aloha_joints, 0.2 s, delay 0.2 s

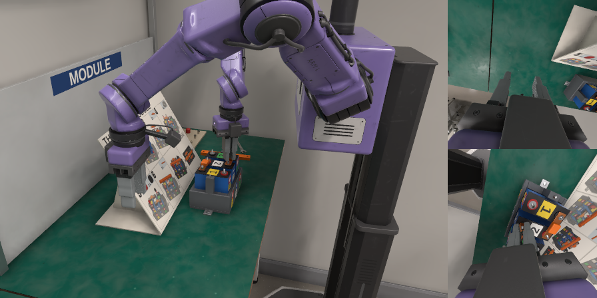R joints 125 5 52 124 -58 -53 -5, 310 -5 951, 1 0 -100, 88 47 0, 9. L joints 149 43 11 110 -39 -63 43, 467 337 1013, 0 0 -100, -3 -100 0, 46. Torso joints 820. Base. Camera 195 943 1435, 12 -89 -44, -99 -15 3
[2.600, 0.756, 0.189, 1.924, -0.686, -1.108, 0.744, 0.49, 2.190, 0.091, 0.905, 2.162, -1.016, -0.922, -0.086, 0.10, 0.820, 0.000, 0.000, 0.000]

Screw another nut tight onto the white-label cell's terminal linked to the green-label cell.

[2.599, 0.757, 0.190, 1.923, -0.685, -1.108, 0.744, 0.49, 2.182, 0.089, 0.903, 2.159, -1.024, -0.916, -0.093, 0.08, 0.820, 0.000, 0.000, 0.000]
